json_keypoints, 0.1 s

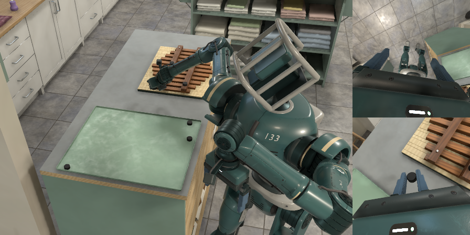R -71 -798 104, -13 -67 -73, -98 19 1, 25. L 398 123 447, 0 0 -100, 0 -100 0, 110. Base. Camera 958 593 1297, -50 -59 -63, -76 65 -1
{"right": {"points": [-55.2, -717.8, 191.8, -48.9, -802.3, 103.9, -92.9, -794.0, 104.2]}, "left": {"points": [398.1, 122.9, 566.5, 398.1, 57.9, 446.5, 398.0, 187.9, 446.5]}, "base": [0.0, 0.0, 0.000]}

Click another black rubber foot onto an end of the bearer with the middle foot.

{"right": {"points": [-14.1, -692.6, 191.2, -16.1, -773.7, 102.2, -35.9, -770.7, 102.1]}, "left": {"points": [398.1, 122.9, 566.4, 398.2, 57.8, 446.5, 398.1, 187.8, 446.4]}, "base": [-0.1, -0.1, 0.000]}
